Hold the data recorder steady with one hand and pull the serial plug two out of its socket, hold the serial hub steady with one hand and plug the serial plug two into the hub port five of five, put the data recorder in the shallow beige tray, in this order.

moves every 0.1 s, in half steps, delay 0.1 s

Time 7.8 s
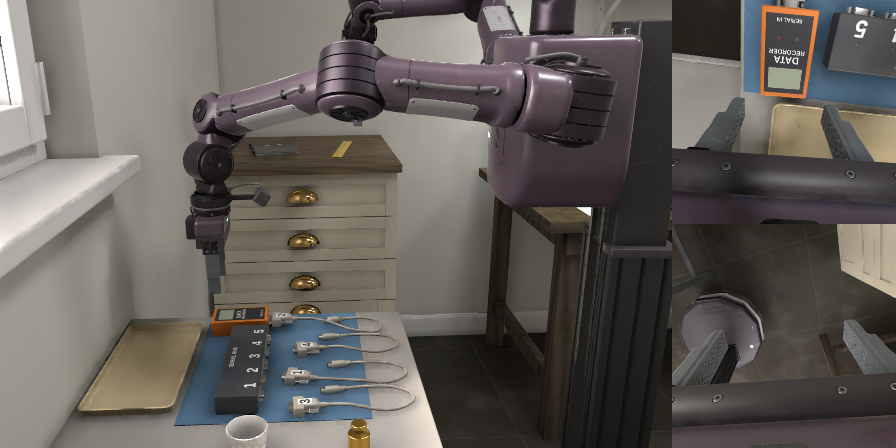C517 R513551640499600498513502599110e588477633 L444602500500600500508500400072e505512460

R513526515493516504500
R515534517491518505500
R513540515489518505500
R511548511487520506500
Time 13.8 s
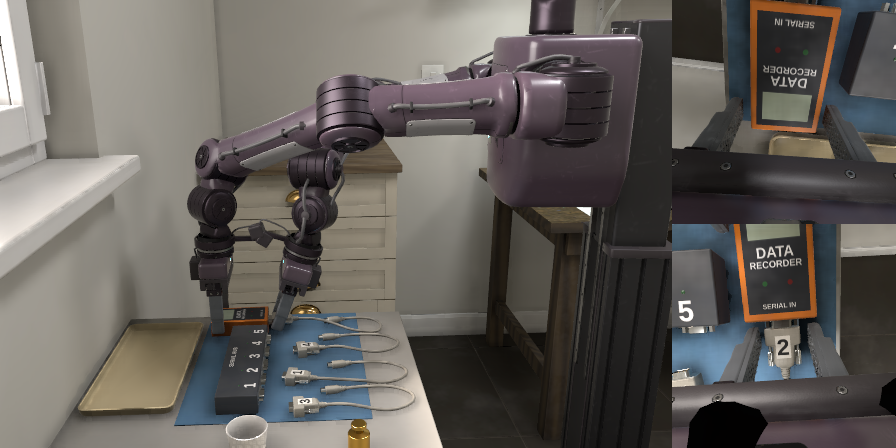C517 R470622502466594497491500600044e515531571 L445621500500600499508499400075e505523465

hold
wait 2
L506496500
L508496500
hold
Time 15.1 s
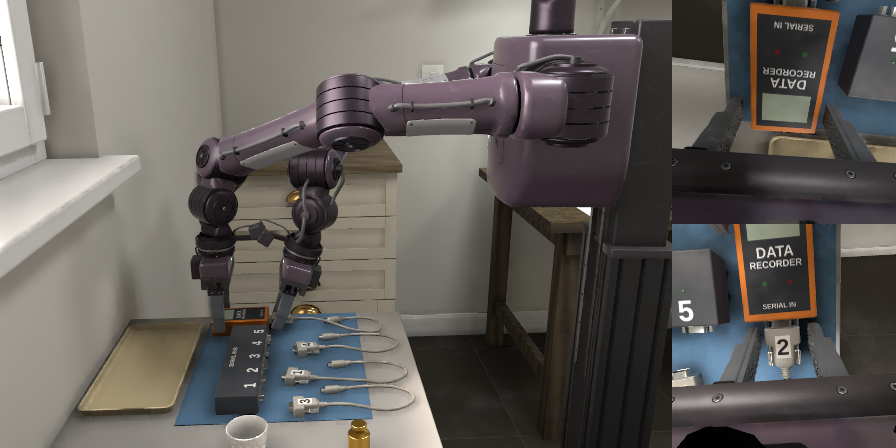C517 R470622502466594497491500600043e515531571 L445620500500600500508500400075e505523464

R502498501500500500469 L504498499500500500460
L504498499500500500490
L504498499500500500490
L504498499500500500490
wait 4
R505498503 L502500499
R507498502 L502502499
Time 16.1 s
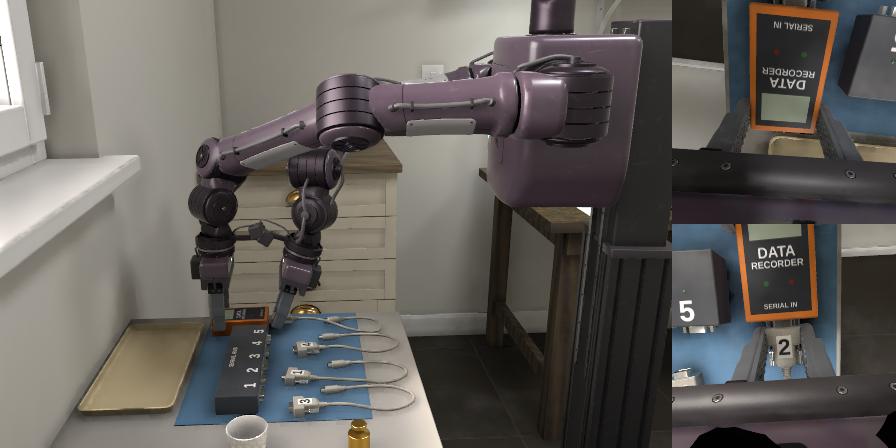C517 R470622502466594497491500600030e515531570 L445620500500600500508500400059e505523464

R511500501 L500502500
R515500502
R519500503 L498502499
R525500501
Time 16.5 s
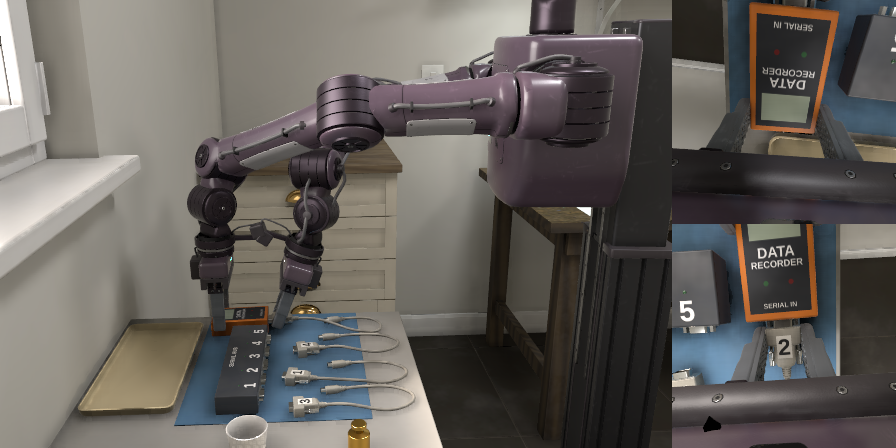C517 R470622502465593497492500600030e515531571 L445620500501600500509500400059e505523465

R528500503
R523500502
R513498503 L504502499
R513500501
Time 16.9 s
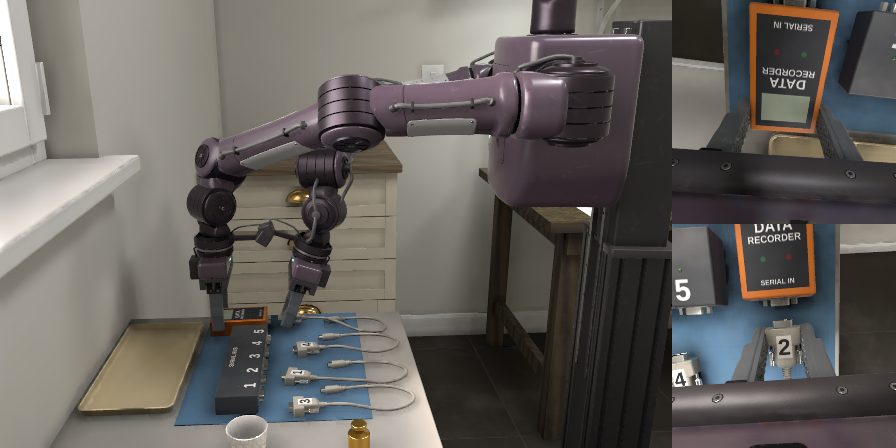C517 R474622503466594497491500600030e515532572 L445620500500600500508500400059e505523465

R515500500 L506502500
R515498502 L508500500
R513498503
R511498501 L508498500
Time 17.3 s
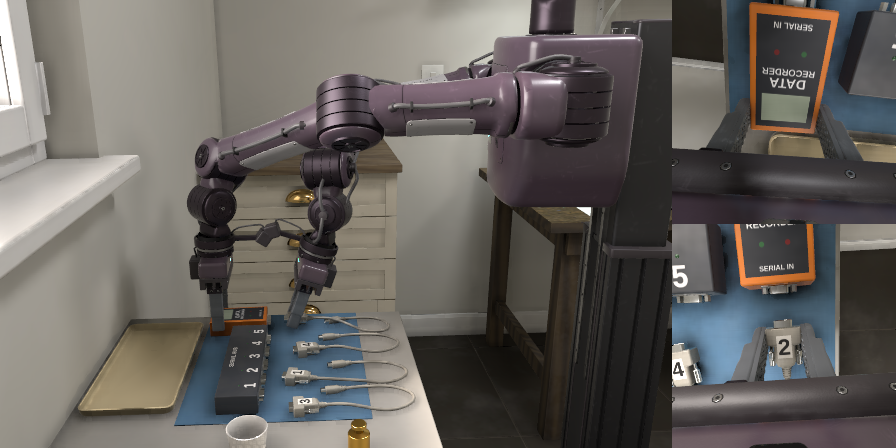C517 R476622503466594497491500600030e515532573 L445620500500600500508500400059e505523464

R508498500
hold
hold
R502498501
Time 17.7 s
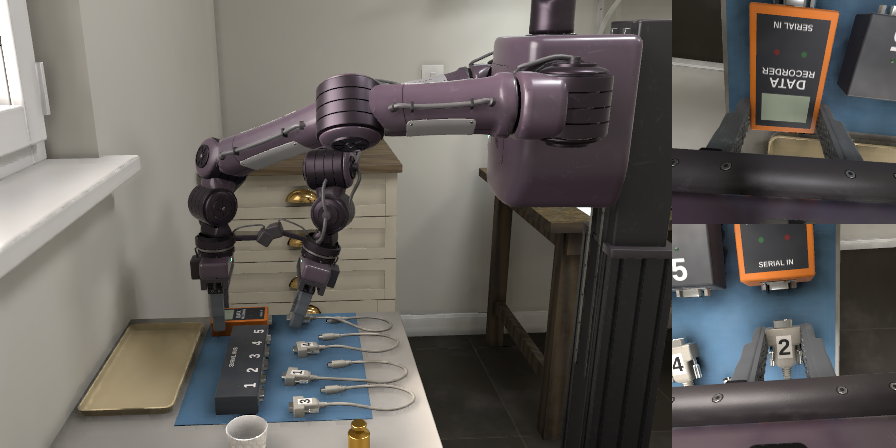C517 R478622503466594497491500600030e515532573 L445620500500600500508500400059e505523464

R502496501 L504498501500500500515
R502492501
R502488501
R502486501
R502484499
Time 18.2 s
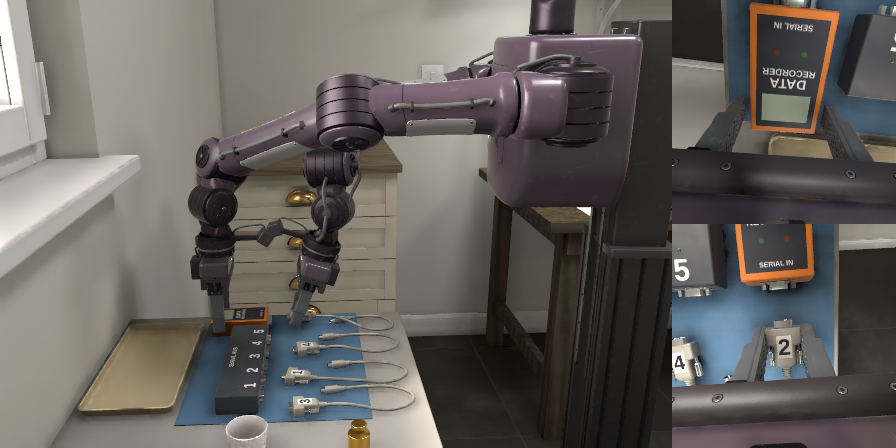C517 R478621503466594497491500600030e515532574 L445620500500600500508500400074e505523464

R502482499e498486494
R502482499 L504494499
R503484495 L504476499
R503486489 L504456499
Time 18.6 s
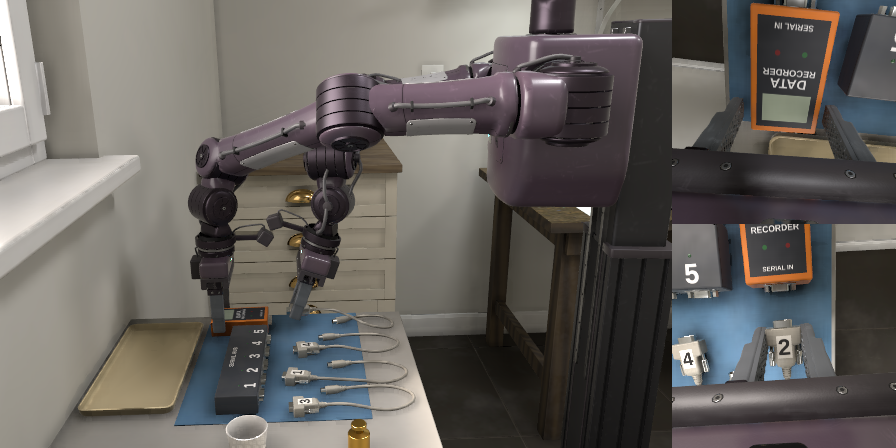C517 R478618503466594497491500600030e515529574 L445620500500600500508500400074e505522464

R502488485 L507444494500496500500
R503492481501502502500 L511442487501490498500
R502496479 L515458479508474492500
R504500476 L520478474513458488500
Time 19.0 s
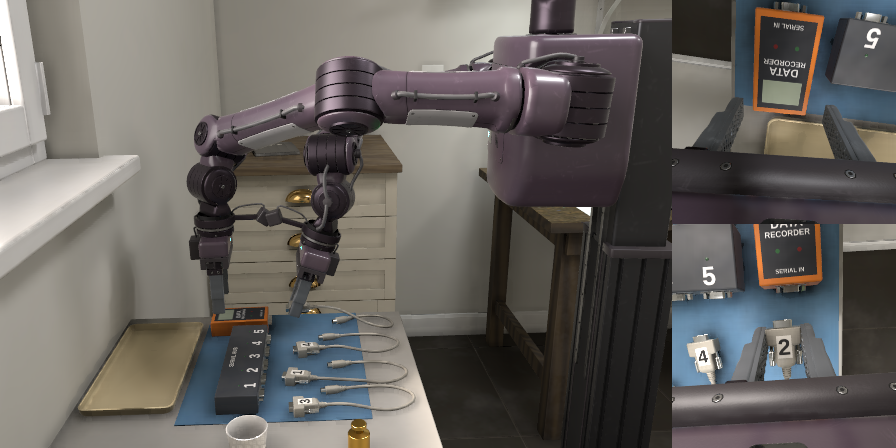C517 R478615500466594497492500600030e515528570 L446611499500600500510500401074e505516459

R501500475500502500500 L522494467515450486500
R503500472 L523498464517448485500e506508438
R503498472 L525500464517448485500e509502433
R503498474 L525498462515450486500
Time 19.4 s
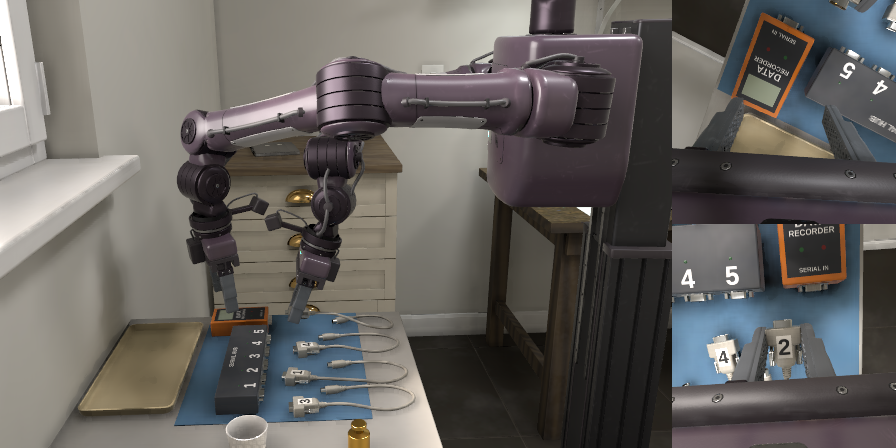C517 R478616495466594498493500600030e515529564 L449607493508599511542507409074e506517446

R504498476500502500500 L523498464515450486500
R503500481 L523500464517448485500
R502500483 L521498465517448487500
R502500485 L521498463515450486500
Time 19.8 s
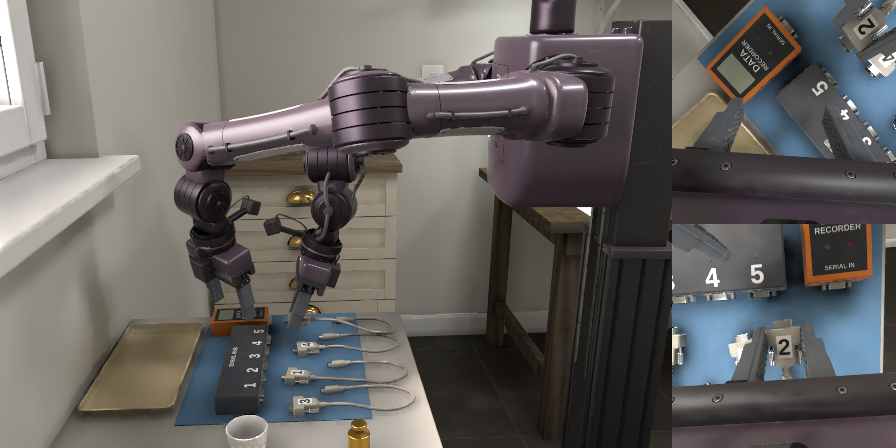C517 R478616488466594498494499600030e516530558 L454607484510595529578511438074e511520429

R505498486 L521498465517450485500
R503498489498502501500 L520496466517448485500
R502498491 L518496466515450487500
R502498493 L516498469513454488500
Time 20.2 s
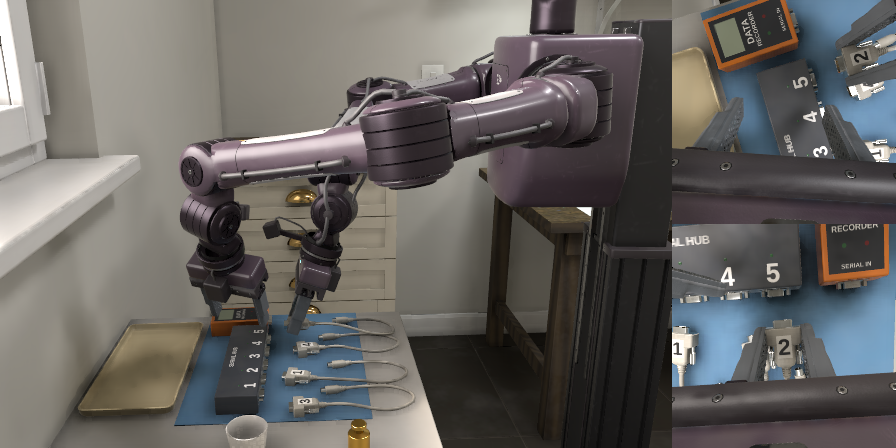C517 R478616485466594498494500600030e517530555 L459606475506590544596507474074e521525414

L513498473512464490500
L511498480509474493500
L508498492505486495500
hold
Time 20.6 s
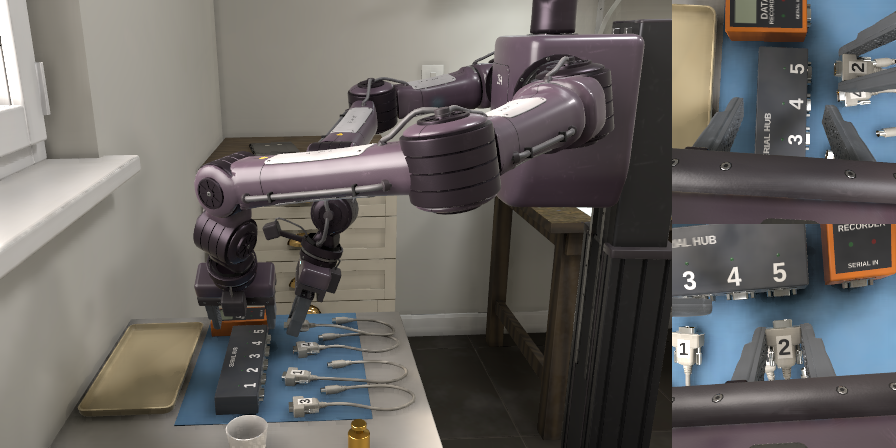C517 R478616483466594498495500600030e517530554 L461606469498585552600500503074e530528404

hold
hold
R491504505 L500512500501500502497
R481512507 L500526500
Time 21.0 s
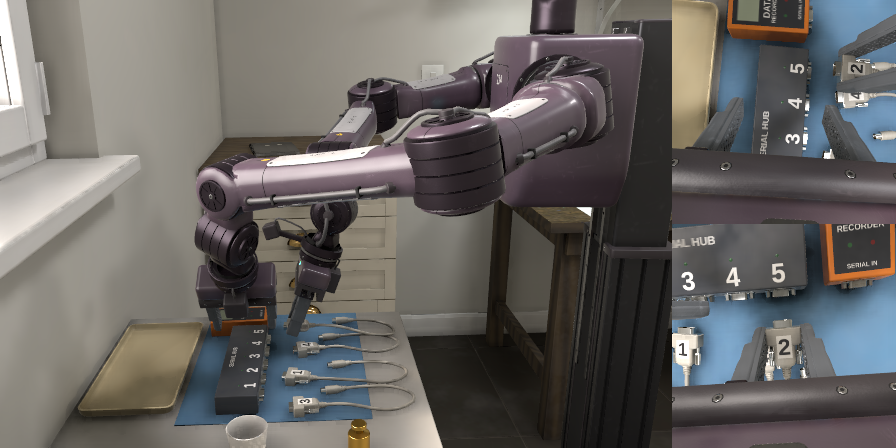C517 R478616484466594498495500600030e517530554 L461606469498585553600499505074e530529404

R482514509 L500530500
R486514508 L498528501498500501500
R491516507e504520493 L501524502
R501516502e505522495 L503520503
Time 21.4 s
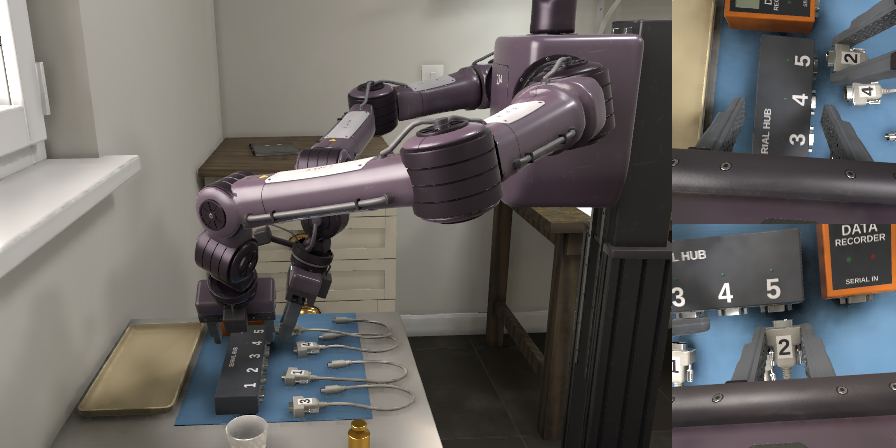C517 R474619485466594498495500600030e517532554 L461613468498585553600500505071e530531405

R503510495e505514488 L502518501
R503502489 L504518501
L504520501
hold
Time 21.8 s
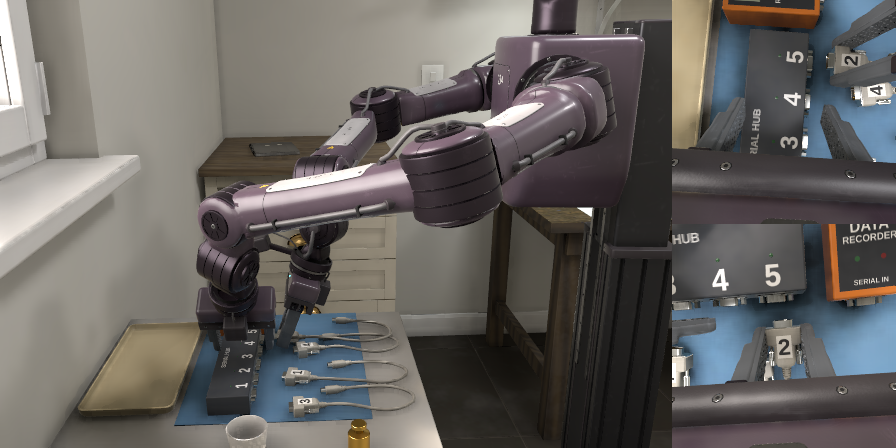C517 R474622484466594498495500600030e518535553 L460615469496585553600501505071e529532405

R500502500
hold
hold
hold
